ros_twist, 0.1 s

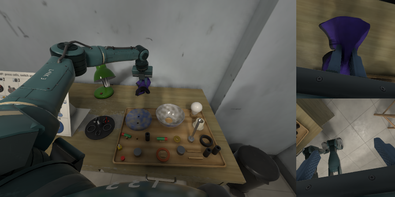R 381 -358 301, 1 0 -100, -8 -100 0, 110. L 629 351 123, 23 8 -97, 36 -93 1, 16. Base. Head 28 40. Camera 104 40 509, 68 36 -64, 47 -88 0

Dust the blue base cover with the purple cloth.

right_twist: {linear: {x: 0.000, y: 0.000, z: 0.000}, angular: {x: 0.00, y: 0.00, z: 0.00}}
right_gripper: {position: 0.110}
left_twist: {linear: {x: -0.195, y: -0.074, z: 0.045}, angular: {x: -0.08, y: 0.22, z: -0.09}}
left_gripper: {position: 0.009}
cmd_vel: {linear: {x: 0.000, y: 0.000}, angular: {z: 0.00}}
head: {pan: 0.00, tilt: 0.00}
